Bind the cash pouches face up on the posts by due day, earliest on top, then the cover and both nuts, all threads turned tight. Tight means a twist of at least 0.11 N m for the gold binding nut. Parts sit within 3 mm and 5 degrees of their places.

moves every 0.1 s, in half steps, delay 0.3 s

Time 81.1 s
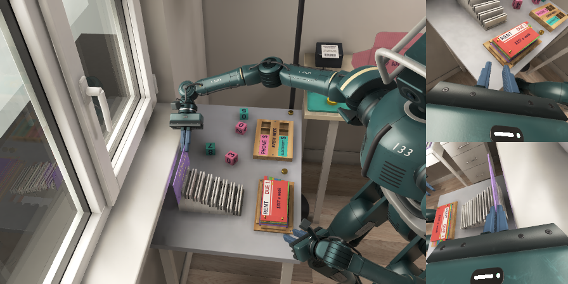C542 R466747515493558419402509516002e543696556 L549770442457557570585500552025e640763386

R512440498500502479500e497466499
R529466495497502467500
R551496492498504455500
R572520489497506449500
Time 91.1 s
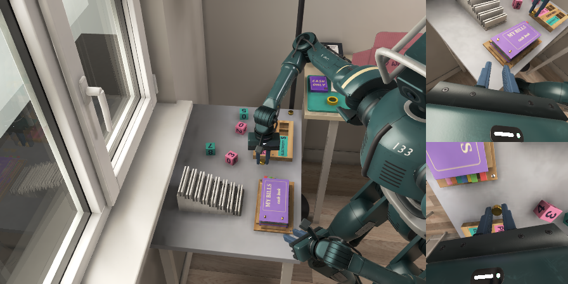C542 R534774524500600500400500497021e573690581 L549770442457557570585500552025e640763386

R496486420499402498500
R498488419500402500500
R498490416500400500500
R498492416500400500500
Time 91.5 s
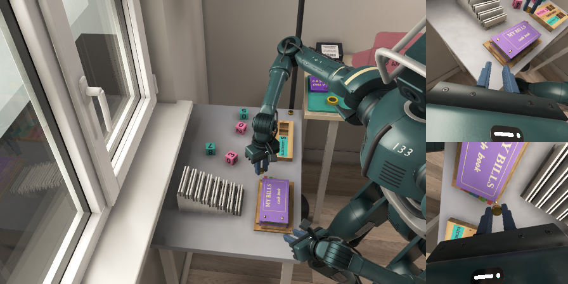C542 R532770506500600500424500435021e558688572 L549770442457557570585500552025e640763386

R500496419500402500500e437492430
R500500422500402500500e444490429
R500502427500400500500e452494428
R501504433500398500500
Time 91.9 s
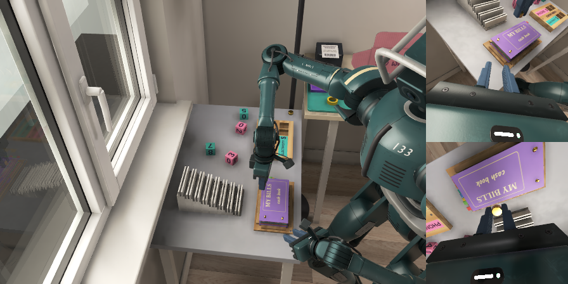C542 R532768488501600500490500400021e543687557 L549770442457557570585500552025e640763386

R501506442500400500500
R501510449500402500500
R501512461500412500500
R502514471500426500500
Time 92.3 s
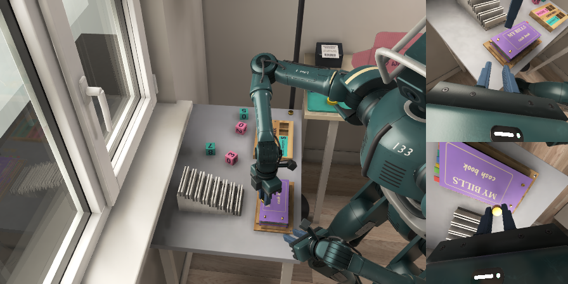C542 R532769473501600501562500422021e534687542 L549770442457557570585500552025e640763386

R502512483498450501500
R500510491498474501500e495496487
R501504497500490500500e498494492
hold
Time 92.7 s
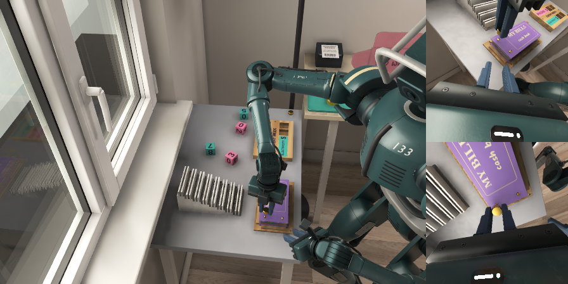C542 R533772466500600501594500466021e531688535 L549770442457557570585500552025e640763386

R500500500
hold
hold
hold
R501504502
